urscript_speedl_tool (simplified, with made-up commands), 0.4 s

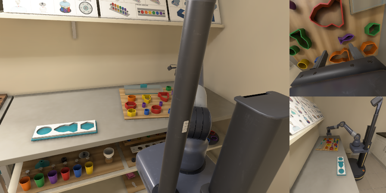R 273 475 1154, 0 100 0, -25 0 97, 71. Base. Camera 558, 3 44 90, 100 -7 0

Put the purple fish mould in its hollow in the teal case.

speedl(in_tool([0.037, 0.084, 0.055, 0.00, -0.01, -0.26]), a=5)
rq_move(90)
set_base([0.000, 0.000, 0.000])
